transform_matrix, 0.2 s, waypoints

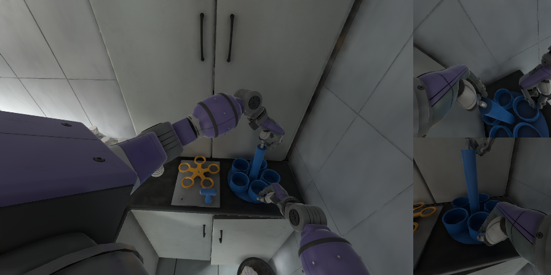R 471 121 843, -11 56 -82, 98 19 0, 0, tips 14 40 124, 17 52 125, 6 45 63, -10 43 56. L 569 174 1008, 1 0 -100, -71 71 -1, 0, tips 3 -49 116, 21 -47 119, 6 -57 122, -10 -43 55. Base. Head 40 40. Camera 66 55 1445, 59 49 -64, 64 -77 0
right matrix: -0.155 0.982 -0.106 0.471 0.810 0.188 0.555 0.121 0.565 0.000 -0.825 0.843; gripper: 0.000; thumb: 0.014 0.040 0.124; index: 0.017 0.052 0.125; middle: 0.006 0.045 0.063; ring: -0.010 0.043 0.056
left matrix: -0.708 -0.706 0.012 0.569 -0.706 0.708 -0.004 0.174 -0.006 -0.011 -1.000 1.008; gripper: 0.000; thumb: 0.003 -0.049 0.116; index: 0.021 -0.047 0.119; middle: 0.006 -0.057 0.122; ring: -0.010 -0.043 0.055
base: 0.000 0.000 0.000
head: 0.698 0.700

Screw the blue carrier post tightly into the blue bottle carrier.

right matrix: -0.155 0.983 -0.103 0.471 0.810 0.186 0.556 0.120 0.565 0.002 -0.825 0.843; gripper: 0.001; thumb: 0.020 0.067 0.111; index: 0.022 0.028 0.113
left matrix: -0.758 -0.652 0.011 0.568 -0.652 0.758 -0.004 0.173 -0.005 -0.011 -1.000 1.007; thumb: 0.019 -0.065 0.110; index: 0.020 -0.041 0.118; middle: 0.005 -0.042 0.116; ring: -0.010 -0.042 0.056
base: 0.001 0.000 0.000
